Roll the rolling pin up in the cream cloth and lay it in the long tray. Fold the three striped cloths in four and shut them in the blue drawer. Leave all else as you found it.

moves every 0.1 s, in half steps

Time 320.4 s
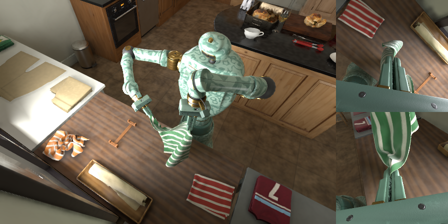C554 R477716396560547435430492430002e436681503 L522656341492595471400491498003e594625371

R460460511510498520500 L519522492509466505500
R460458511510500520500 L518524494508466507500
R465460507512500521500e498474494 L516522495508468507500
R465460507513500523500 L516522495506468508500
R465458504514498527500 L518522496506468511500
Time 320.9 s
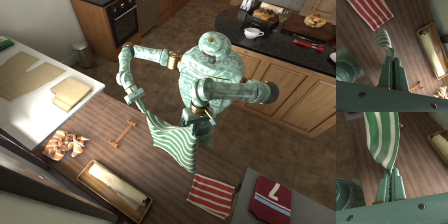C554 R467705398549564441432486428002e436675503 L526662339495597476407486467003e598628366

R464456503515498532500 L516524498504470512500
R463454498516500533500 L516524498504470515500
R465454497515500532500 L517522499504470515500
R464454496515498532500 L518522501503470513500
R465454494516498533500 L518524501503470513500
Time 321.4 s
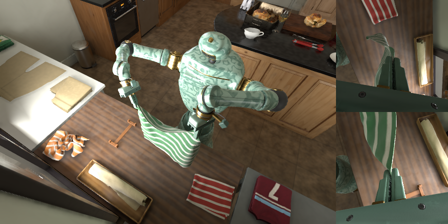C554 R457695398531581451437478425002e435666494 L530668339490597477420478444003e607632361

R469456493516498533500e508448461 L516522500503470513500
R473458491515500532500e513442465 L517522499503470513500
R475460491515500532500e514446463 L516520500501474512500e527510492
R477464493515500532500 L517518502500480510500
R479466493516502533500 L517516502501482507500
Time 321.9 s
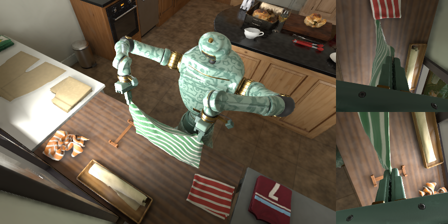C554 R449683396503593465446472421002e438653484 L535674339485596475441471425003e614636357

R481466492515502532500 L514516502499482506500
R487474493511502524500 L511512501499486506500
R490482497508500517500 L507508502500490503500
L504504502
R500496500
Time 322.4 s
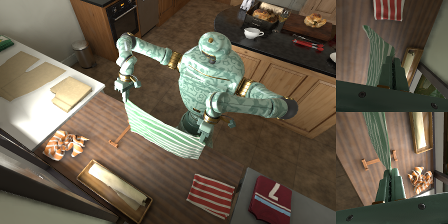C554 R445677394484595474451469418002e442644478 L537678339484595473451469419003e618638356

hold
hold
hold
hold
hold
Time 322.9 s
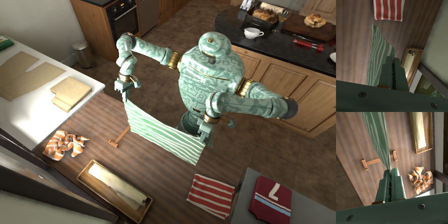C554 R445677394485595473451469418002e442644478 L537678339484595473451469419003e618638356

hold
hold
hold
hold
hold
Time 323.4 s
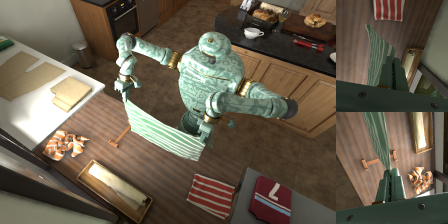C554 R445677394485595473451469418002e442644478 L537678339484595473451469419003e618638356

hold
hold
hold
hold
hold
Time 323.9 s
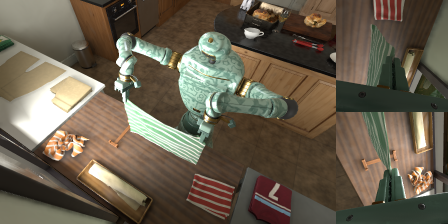C554 R445677394485595473451469418002e442644478 L537678339484595473451469419003e618638356

hold
hold
hold
hold
hold
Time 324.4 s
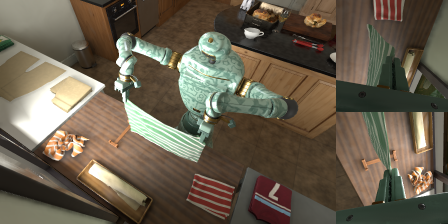C554 R445677394485595473451469418002e442644478 L537678339484595473451469419003e618638356

hold
hold
hold
hold
hold
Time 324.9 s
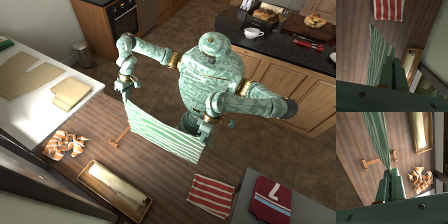C554 R445677394485595473451469418002e442644478 L537678339484595473451469419003e618638356

hold
R505504513503500500500 L507504512502500499500
R511512524504500499500 L514508525504500499500
R517518535506500498500 L520514535506500498500
R522522541508500497500 L523518543509500495500
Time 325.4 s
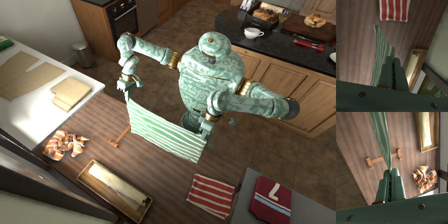C554 R448680399485596477451472417002e442645480 L540680344485596476450472418003e620639356

R523524546509500495500 L525522544509498495500
R523524546508500494500 L525522544508498494500
R525526544508500494500 L525524544508500494500
R525526544511500494500 L525524544511500494500
R523528543511500494500 L523526543511500494500
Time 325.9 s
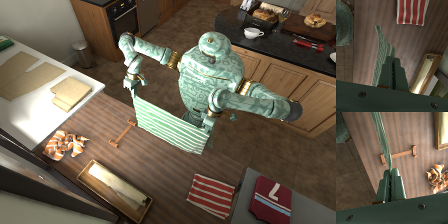C554 R454687411490598484450481416002e440649487 L546687356490598484450482416003e623641355

R525528542509500495500 L525526542509500495500
R523528543511500494500 L526526543511500494500
R525526542511500494500 L525526544511500494500
R525526542512500493500 L525526542512500493500
R525528542512500493500 L524528540512500493500
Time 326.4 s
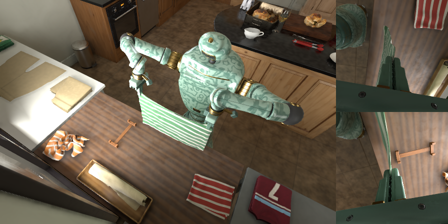C554 R460694421495600492449491415002e439653492 L552693366495600492449491415003e626644353

R520534532512500493500 L520534532512500493500
R513538520512500493500 L512538521512500493500
R498538497 L499538498
R483534475 L486534475
R479534466e497500480 L481534466
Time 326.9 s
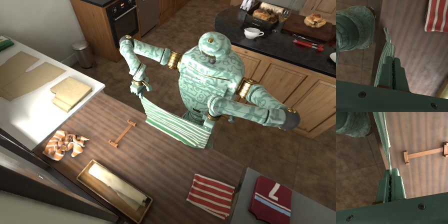C554 R460705422499600500448500414002e437657491 L553704367500600500449500414003e625650350

R480534465498500501500 L480534465498500501500
R480532465497500502500 L479534466496500501500
R479532466494500502500 L480534465496500501500
R479534466 L479534466497500502500
R479534466497500502500 L480532468497500502500
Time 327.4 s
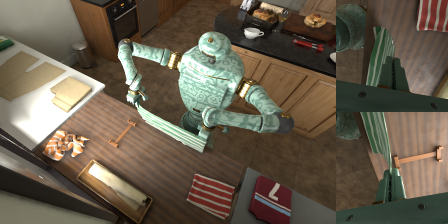C554 R455714413498600498448497414002e436658485 L547713358498600498449497414003e621655348

R479534466497500502500 L481534466497500502500e486510495
R479532466497500502500 L481534466497500502500e486512495
R480534468497500502500 L480534468497500502500
R480534468495500504500 L481534466496500501500
R479534466 L481532466495500504500
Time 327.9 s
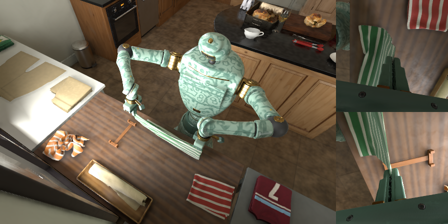C554 R449724404496600495448494415002e436661478 L542723348497600495449494414003e616659347

R480534468497500502500 L481534466
R481534466497498502500 L481536466497500502500
R481534466494498502500 L481536466496500501500
R480536468494500502500 L480536468494500502500
R480534468 L480534468
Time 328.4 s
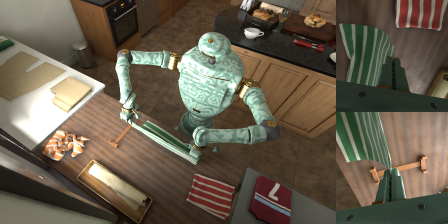C554 R444733396495600492449490415002e436666471 L537732340495600492449491415003e612665345

R479534466497500502500 L481534466497498502500
R480534468495500504500 L481534466497498502500
R480536468495500504500e505512471 L483536468495500504500
R481532469 L482534471
R487524477497500502500 L487526477496500501500
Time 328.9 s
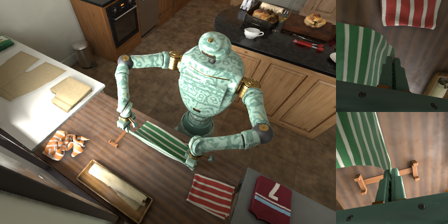C554 R438743386493599489449487415002e437669462 L531742331493599489449487415003e606671345

R490518485 L490518485
R495508494 L495506491498500501500
hold
R501498502
hold
